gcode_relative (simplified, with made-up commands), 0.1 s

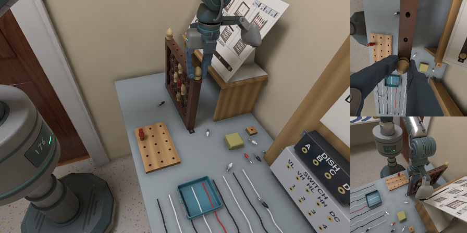R 725 132 290, 0 -2 -100, 99 11 0, 26. Camera 591 -421 690, 6 67 -74, 100 -5 4

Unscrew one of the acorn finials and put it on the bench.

G91 G1 X-1.3 Y2.4 Z0.1 A0.2 B0.2 C12.1 S0.0
